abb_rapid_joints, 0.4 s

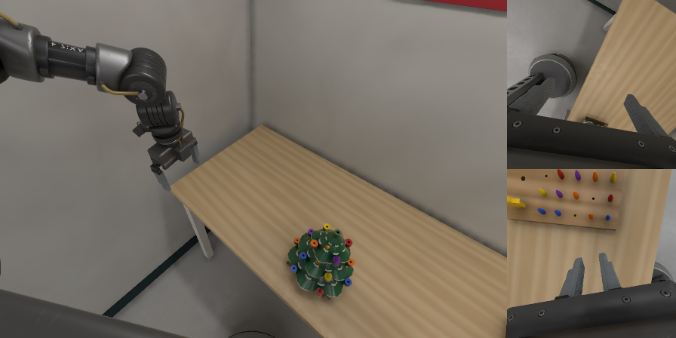R joints 73 76 -126 126 -66 -43 -117, 209 -532 137, -7 -33 -94, -98 22 0, 25. L joints 114 38 -126 110 -64 11 49, 501 299 338, 0 0 -100, 94 -34 0, 110. Torso joints 938. Base. Camera 128 14 813, 66 13 -74, 19 -98 0
T_ROB_R: MoveAbsJ [73.1,76.1,-126.4,125.6,-65.6,-42.7,-117.2], vmax, fine, tool0;
T_ROB_R: g_MoveTo 24.8;
T_ROB_L: MoveAbsJ [114.3,37.6,-126.5,109.9,-63.9,11.1,48.6], vmax, fine, tool0;
T_ROB_L: g_MoveTo 110.0;
Set_torso [937.9];
Set_base [0.0,0.0,0.0];

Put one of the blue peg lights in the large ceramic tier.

T_ROB_R: MoveAbsJ [57.9,81.0,-121.6,109.4,-48.1,-32.9,-117.3], vmax, fine, tool0;
T_ROB_L: MoveAbsJ [114.2,37.6,-126.5,109.8,-63.8,11.0,48.6], vmax, fine, tool0;
Set_torso [938.9];
Set_base [0.1,0.0,0.0];
